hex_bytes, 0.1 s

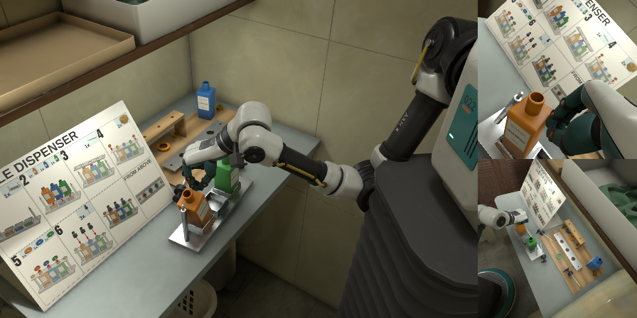R -99 669 722, -13 99 1, -98 -13 13, 0, tips 16 40 124, 23 50 125, 6 49 124, -10 42 60, -21 40 55. Base. Camera 808, 0 63 77, 100 0 0

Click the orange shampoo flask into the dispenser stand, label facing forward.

80A7FB821800800800FFF800800800800800800800800800800800800800800800800800800
